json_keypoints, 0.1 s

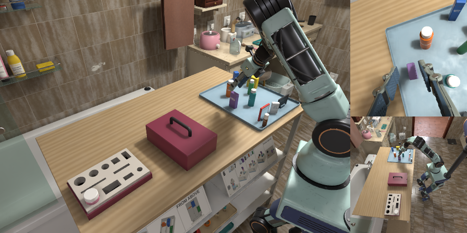R 426 -397 136, 47 -18 -86, -39 -92 -2, 46. Base. Camera 126 610 706, 44 -67 -60, -85 -53 -3
{"arm": {"points": [369.1, -375.4, 239.0, 438.7, -367.0, 136.2, 413.2, -427.6, 135.1]}, "base": [0.0, 0.0, 0.000]}

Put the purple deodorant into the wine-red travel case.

{"arm": {"points": [368.4, -376.3, 233.7, 438.4, -369.0, 131.0, 412.6, -429.5, 130.3]}}
